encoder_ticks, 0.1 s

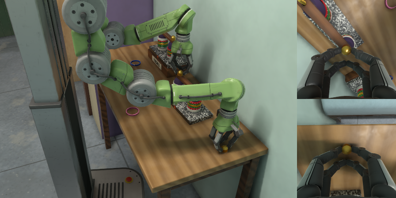R joints 0 1 42 49 144 111 -54, 531 -195 816, 0 0 -100, -95 -32 0, 18, tips 18 -16 147, 18 18 147, -18 5 142, -18 -6 143. L joints -6 -33 74 72 120 147 106, 421 163 948, -1 0 -100, -94 35 1, 19, tips 19 16 146, 18 -18 146, -18 -6 142, -18 6 142. Torso joints 778. Base. Camera 202 -999 1617, 5 82 -58, 100 -7 -2
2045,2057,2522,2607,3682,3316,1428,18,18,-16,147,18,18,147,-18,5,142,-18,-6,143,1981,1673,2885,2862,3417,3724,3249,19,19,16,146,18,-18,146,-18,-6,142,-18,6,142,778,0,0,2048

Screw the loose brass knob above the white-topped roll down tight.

2045,2068,2487,2635,3679,3322,1425,3,18,2,139,18,-7,137,-18,-7,136,-18,6,137,1970,1656,2936,2802,3470,3656,2985,3,19,-5,136,18,12,131,-18,12,132,-18,-12,132,781,0,0,2048
